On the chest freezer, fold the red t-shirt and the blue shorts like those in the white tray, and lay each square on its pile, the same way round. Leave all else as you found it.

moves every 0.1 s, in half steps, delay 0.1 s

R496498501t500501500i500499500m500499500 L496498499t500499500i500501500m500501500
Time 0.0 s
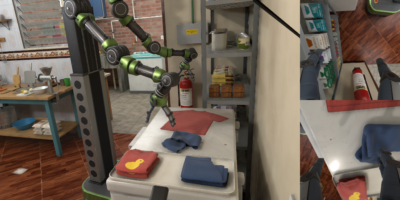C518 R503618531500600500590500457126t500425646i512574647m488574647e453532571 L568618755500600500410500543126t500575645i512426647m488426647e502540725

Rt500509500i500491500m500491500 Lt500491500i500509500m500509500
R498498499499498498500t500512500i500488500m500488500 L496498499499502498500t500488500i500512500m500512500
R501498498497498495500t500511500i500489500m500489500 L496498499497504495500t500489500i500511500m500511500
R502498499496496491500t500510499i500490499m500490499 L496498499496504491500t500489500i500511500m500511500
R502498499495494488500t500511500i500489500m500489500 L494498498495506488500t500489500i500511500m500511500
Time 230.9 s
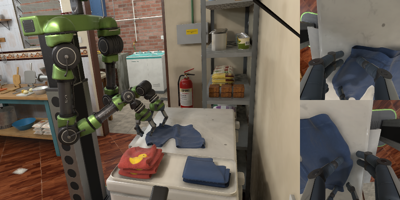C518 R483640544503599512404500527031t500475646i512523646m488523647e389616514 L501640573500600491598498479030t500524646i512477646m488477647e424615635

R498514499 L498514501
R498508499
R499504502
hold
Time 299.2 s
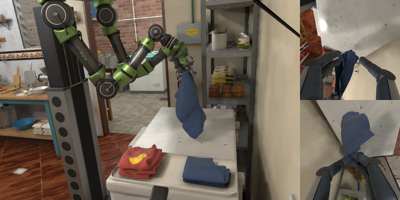C518 R542555537536591522418520553000t500491645i512506647m488504647e442565525 L548580594487581443599515499044t500531646i512470646m488470646e460571624

R491500495485478486500 L478496459481512503500
R489500495485480486500 L478496461482510503500
R491500495487480488500 L479496463482510503500
R491500495487482488500 L481494466485508502500
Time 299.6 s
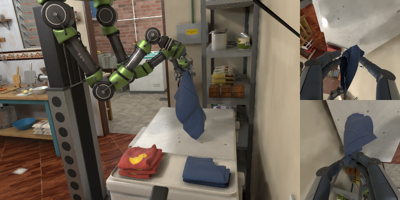C518 R541556537540590519414530541000t500491645i512506647m488504647e438567524 L544579587482574435598515491044t500531646i512470646m488470646e458571624

R493500496490486491500 L483496470487508503500
R493500496492488492500 L486496475489506501500
R493500496495492495500 L490498483492504500500
R495500496495494496500 L493498488494502500500
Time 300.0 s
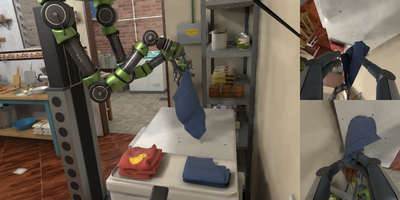C518 R540556536544588517413537531000t500491645i512506647m488504647e434568523 L542579582478569431598516485044t500531646i512470646m488470646e457571624

hold
L495498496
hold
R496498499
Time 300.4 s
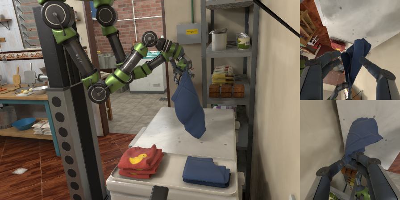C518 R540556536545588516412539528000t500491645i512506647m488504647e433568523 L541579580478567429597516484044t500531646i512470646m488470646e456572624

hold
hold
hold
hold
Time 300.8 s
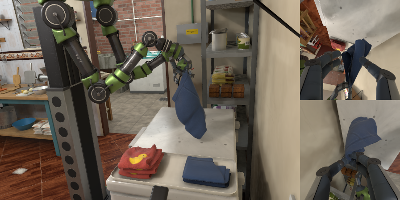C518 R539556536544588516412539528000t500491645i512506647m488504647e433569523 L541579580477567429597516484044t500531646i512470646m488470646e456572624

L498498499
hold
hold
hold
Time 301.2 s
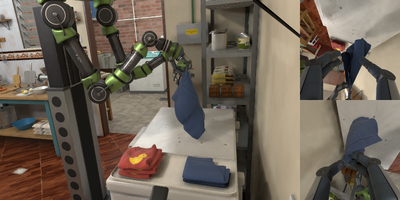C518 R539556536544588516412539528000t500491645i512506647m488504647e433569523 L541579580477567429597516484044t500531646i512470646m488470646e456572624

hold
hold
hold
hold
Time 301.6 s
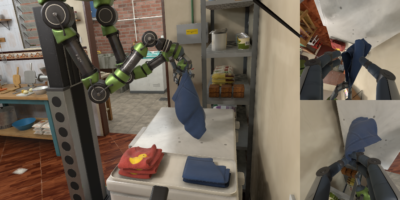C518 R539556536544588516412539528000t500491645i512506647m488504647e433569523 L541579580477567429597516484044t500531646i512470646m488470646e456572624

hold
hold
hold
hold
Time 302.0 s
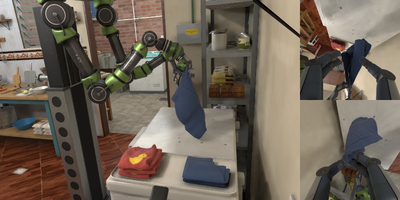C518 R539556536544588516412539528000t500491645i512506647m488504647e433569523 L541579580477567429597516484044t500531646i512470646m488470646e456572624

hold
hold
hold
hold
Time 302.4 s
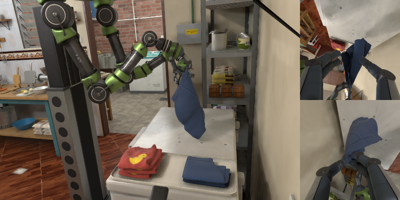C518 R539556536544588516412539528000t500491645i512506647m488504647e433569523 L541579580477567429597516484044t500531646i512470646m488470646e456572624

hold
hold
hold
hold
L495498496500498500500t500497500i500502500m500502500
